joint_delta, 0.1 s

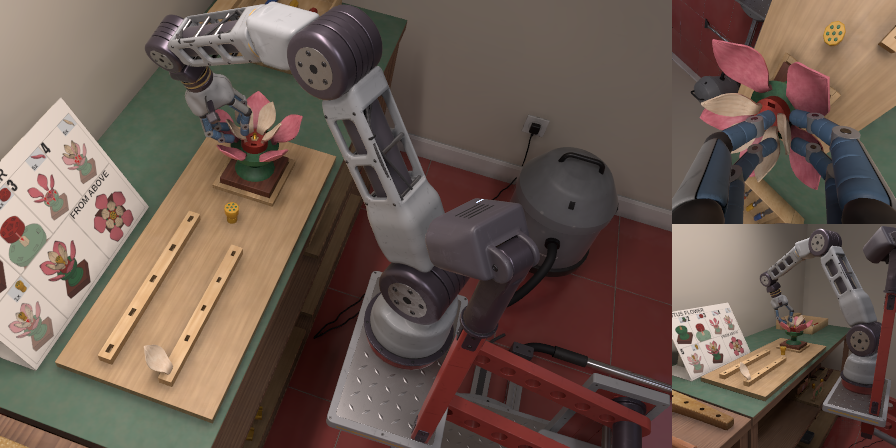R joints 20 29 92 -21 75 -45, 763 -258 179, -34 -24 -91, 76 50 -42, 15, tips 18 -17 147, 18 14 146, -18 15 146, -18 -16 147. Torso joints 352. Base. Camera 356 687 1147, 11 -62 -78, -96 -28 9

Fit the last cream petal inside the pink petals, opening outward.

R500500500500500500502t500500500i500503501m500502500r500499499 B500500500
